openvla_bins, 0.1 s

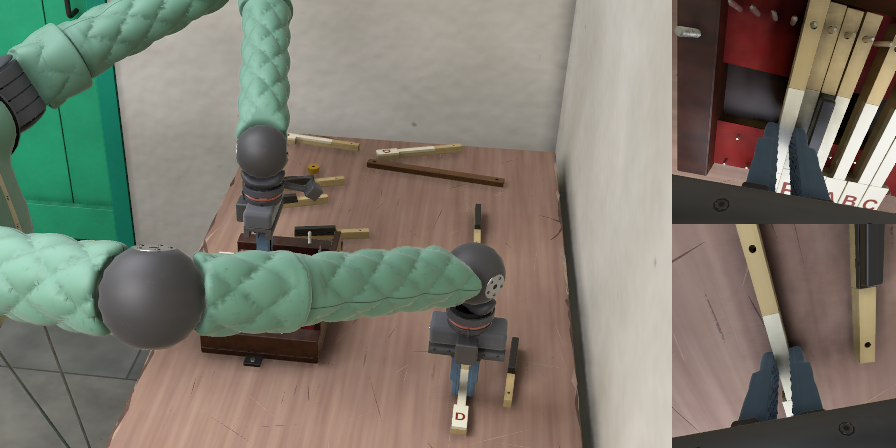R 194 246 1505, -1 85 53, 98 10 -14, 12. L -123 58 1726, -2 85 53, -14 52 -84, 11. Base. Camera 1024, 1 -85 -53

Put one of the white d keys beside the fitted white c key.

128 128 128 128 128 128 16 128 129 128 128 129 127 17 128 128 128
